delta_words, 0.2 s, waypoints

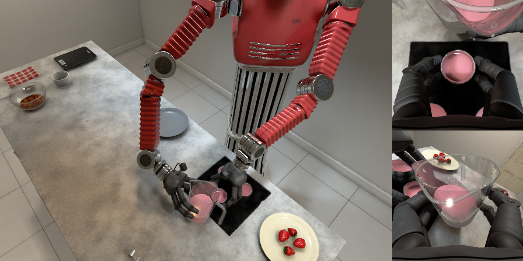R 16 844 423, 75 34 -57, -44 -39 -81, 86, tips 18 -51 146, 18 51 147, -18 48 147, -18 -48 147. L 95 903 481, -44 81 -39, -66 0 75, 57, tips 19 38 147, 18 -35 147, -18 -35 147, -18 36 147. Camera 936, 0 74 67, 100 -1 0

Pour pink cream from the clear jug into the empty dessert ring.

R left 12 up 7 away 30 tipaway 4 tipright 3 close 13t500520499i500471497m500472496r500529496 L up 1 tipaway 0 open 35t500516500i500480500m500480500r500521499
